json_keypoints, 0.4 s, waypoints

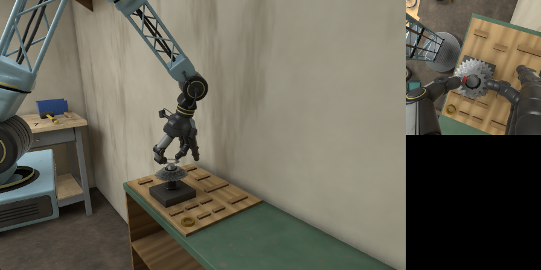R 535 37 150, -22 25 -94, 91 41 -10, 48, tips 0 -37 160, 30 100 174, 0 34 161, -30 110 169. Camera 205 -837 505, 45 85 -28, 88 -47 -2
{"arm": {"points": [561.6, 6.2, 263.2, 504.5, 22.7, 153.6, 566.4, 50.3, 146.7], "thumb": [0.0, -37.2, 160.1], "index": [30.3, 100.4, 174.0], "middle": [0.0, 34.2, 160.9], "ring": [-30.3, 110.1, 168.9]}}

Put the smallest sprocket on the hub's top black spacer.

{"arm": {"points": [560.7, 2.9, 260.7, 510.1, 23.2, 150.6, 558.6, 44.2, 145.0], "thumb": [0.0, -34.3, 158.9], "index": [30.3, 100.7, 173.8], "middle": [0.0, 30.0, 159.8], "ring": [-30.3, 111.3, 167.9]}}
